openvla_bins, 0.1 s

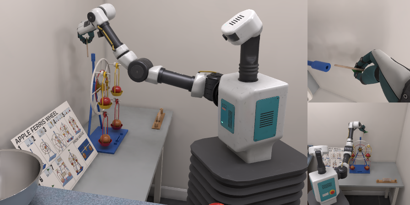R -336 -312 1482, -8 42 90, -100 -2 -8, 0, tips 15 41 124, 23 54 125, 6 54 125, -11 43 56, -22 42 51. Base. Camera 738, 4 -94 -34

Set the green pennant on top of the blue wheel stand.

129 128 129 128 128 128 0 128 128 128 128 128 128 128 128 128 128 128 128 128 128 128 128 128 128
